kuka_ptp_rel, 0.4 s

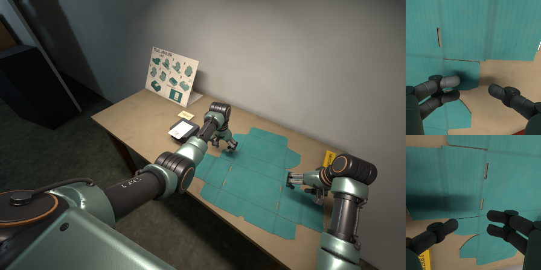R joints 24 -4 92 10 -104 -90, 570 -157 80, 18 24 -95, -9 97 22, 40, tips 0 -30 130, 12 27 131, -12 27 131. L joints 47 -3 48 4 -91 -89, 659 182 43, 6 -12 -99, 3 99 -12, 39, tips 0 30 130, 12 -27 131, -12 -27 131. Torso joints 779. Base. Camera 129 36 692, 63 30 -71, 43 -90 0

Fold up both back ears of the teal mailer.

R: PTP_REL {A1 16.13, A2 0.61, A3 -29.31, A4 -4.33, A5 7.85, A6 2.10}
R: GRIP(36.1)
R: SET_thumb({thumb_x 0.0, thumb_y 0.9, thumb_z 1.1})
R: SET_index({index_x 0.0, index_y -1.9, index_z 0.4})
R: SET_middle({middle_x 0.0, middle_y -1.9, middle_z 0.4})
L: PTP_REL {A1 0.13, A2 0.19, A3 -0.31, A4 0.52, A5 0.07, A6 -0.31}
L: GRIP(37.7)
L: SET_thumb({thumb_x 0.0, thumb_y -0.1, thumb_z 1.5})
L: SET_index({index_x 0.0, index_y 1.7, index_z 0.4})
L: SET_middle({middle_x 0.0, middle_y 1.7, middle_z 0.4})
